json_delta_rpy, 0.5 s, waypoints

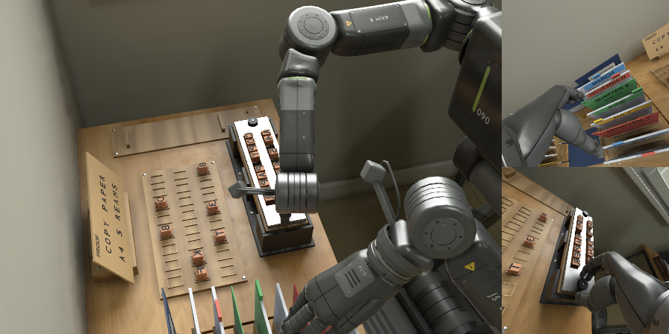R 450 -102 95, -1 0 -100, -46 -89 0, 30, tips 15 24 124, 24 69 125, 6 69 125, -10 40 66, -21 39 59. L 551 231 324, -1 0 -100, -100 0 1, 96, tips 15 12 123, 21 -106 124, 4 -106 125, -13 -107 122, -28 -104 102. Base. Camera 777 508 1015, -25 -61 -75, -93 37 1

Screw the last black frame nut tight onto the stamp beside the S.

{"right": {"position": {"x": -0.7, "y": -0.6, "z": -0.2}, "rotation": {"roll": 0.0, "pitch": 0.0, "yaw": 66.4}, "thumb": {"thumb_x": 0.2, "thumb_y": -0.6, "thumb_z": 0.0}, "index": {"index_x": 0.0, "index_y": 0.1, "index_z": 0.0}, "middle": {"middle_x": 0.0, "middle_y": -0.7, "middle_z": -0.1}, "little": {"little_x": 0.2, "little_y": 0.3, "little_z": -0.4}}, "left": {"position": {"x": 0.3, "y": -0.4, "z": 0.1}, "rotation": {"roll": 0.1, "pitch": 0.0, "yaw": 0.0}}}
